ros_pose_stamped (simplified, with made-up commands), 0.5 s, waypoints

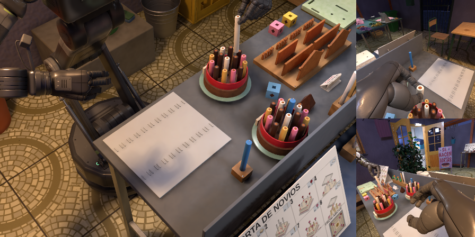R 411 -247 1157, -15 78 -61, 88 39 28, 24, tips 15 27 124, 23 66 126, 7 66 125, -10 40 66, -21 39 60. L 484 248 1125, -24 -47 -85, -83 55 -8, 2, tips 15 -35 124, 16 -59 125, 7 -45 63, -10 -43 56, -22 -42 51. Base. Camera 1104 -602 1932, -45 42 -79, 68 73 0
right_pose: {position: {x: 0.4113, y: -0.2468, z: 1.1568}, orientation: {x: -0.437, y: -0.783, z: -0.339, w: 0.285}}
right_gripper: {position: 0.0238}
right_thumb: {thumb_x: 0.0149, thumb_y: 0.0269, thumb_z: 0.1239}
right_index: {index_x: 0.0232, index_y: 0.0656, index_z: 0.1255}
right_middle: {middle_x: 0.0066, middle_y: 0.0659, middle_z: 0.1253}
right_ring: {ring_x: -0.0096, ring_y: 0.0400, ring_z: 0.0660}
right_little: {little_x: -0.0214, little_y: 0.0389, little_z: 0.0596}
left_pose: {position: {x: 0.4836, y: 0.2480, z: 1.1247}, orientation: {x: 0.444, y: -0.853, z: 0.161, w: 0.224}}
left_gripper: {position: 0.0018}
left_thumb: {thumb_x: 0.0152, thumb_y: -0.0354, thumb_z: 0.1241}
left_index: {index_x: 0.0163, index_y: -0.0592, index_z: 0.1252}
left_middle: {middle_x: 0.0067, middle_y: -0.0452, middle_z: 0.0627}
left_ring: {ring_x: -0.0101, ring_y: -0.0427, ring_z: 0.0560}
left_little: {little_x: -0.0221, little_y: -0.0421, little_z: 0.0510}
base: {forward: 0.0000, left: 0.0000, turn_left: 0.000}

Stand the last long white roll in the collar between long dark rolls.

right_pose: {position: {x: 0.4113, y: -0.2468, z: 1.1569}, orientation: {x: -0.437, y: -0.783, z: -0.339, w: 0.284}}
right_thumb: {thumb_x: 0.0149, thumb_y: 0.0270, thumb_z: 0.1239}
right_middle: {middle_x: 0.0066, middle_y: 0.0652, middle_z: 0.1252}
right_little: {little_x: -0.0212, little_y: 0.0388, little_z: 0.0596}
left_pose: {position: {x: 0.4810, y: 0.2731, z: 1.1155}, orientation: {x: 0.476, y: -0.813, z: 0.170, w: 0.291}}
left_gripper: {position: 0.0000}
left_thumb: {thumb_x: 0.0165, thumb_y: -0.0451, thumb_z: 0.1211}
left_index: {index_x: 0.0172, index_y: -0.0497, index_z: 0.1220}
left_middle: {middle_x: 0.0066, middle_y: -0.0452, middle_z: 0.0626}
left_ring: {ring_x: -0.0102, ring_y: -0.0429, ring_z: 0.0556}
left_little: {little_x: -0.0216, little_y: -0.0417, little_z: 0.0510}
base: {forward: -0.0001, left: 0.0001, turn_left: 0.000}
